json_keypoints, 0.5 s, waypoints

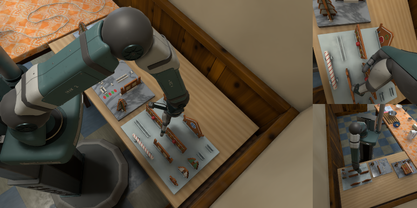R 458 64 140, -20 -57 -80, 25 76 -60, 24, tips 16 8 124, 20 49 107, 6 44 68. Base. Camera 340 -249 998, 10 45 -89, 100 -5 8
{"arm": {"points": [481.4, 132.9, 235.7, 452.1, 47.9, 153.4, 463.0, 80.8, 127.0], "thumb": [15.7, 8.0, 124.4], "index": [19.6, 49.4, 106.7], "middle": [6.4, 43.8, 68.1]}, "base": [0.0, 0.0, 0.000]}

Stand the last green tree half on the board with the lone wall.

{"arm": {"points": [661.7, -38.1, 218.3, 590.4, -91.5, 135.2, 617.9, -70.7, 109.3], "thumb": [15.0, 7.9, 124.1], "index": [19.4, 49.7, 106.7], "middle": [6.2, 43.8, 68.7]}}
